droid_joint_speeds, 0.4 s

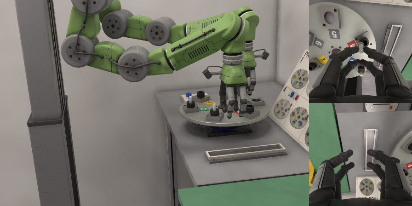R joints 12 -19 79 55 116 152 13, 475 -285 182, 0 0 -100, -1 100 0, 34, tips 19 -25 146, 18 25 146, -18 24 147, -18 -25 147. L joints -28 32 37 35 131 132 -107, 577 -71 172, -1 1 -100, 6 -100 -1, 7, tips 18 13 147, 18 -10 147, -18 -6 146, -18 6 146. Torso joints 818. Base. Camera 111 -1532 645, 9 94 -31, 99 -12 -6

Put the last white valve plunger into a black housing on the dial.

[0.00, 0.00, 0.00, 0.00, 0.00, 0.00, 0.00, 0.73, 0.000, 0.000, 0.000, 0.000, 0.000, 0.000, 0.000, 0.000, 0.000, 0.000, 0.000, 0.000, -0.03, 0.09, -0.11, -0.03, 0.06, -0.09, 0.09, 1.00, 0.000, 0.000, 0.000, 0.000, 0.000, 0.000, 0.000, 0.000, 0.000, 0.000, 0.000, 0.000, 0.000, 0.000, 0.000, 0.000]
